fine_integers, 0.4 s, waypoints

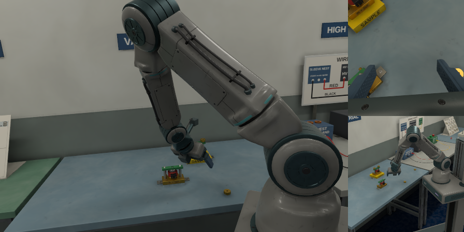R 381 -313 105, -9 -66 -75, -99 15 -1, 96. Base. Camera 74 470 489, 44 -87 -24, -90 -44 -6
38086,-31261,10473,16378,-19221,6337,9597,0,0,0

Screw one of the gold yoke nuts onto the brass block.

32242,-30081,8756,12718,-24432,2814,9597,-9,-2,1
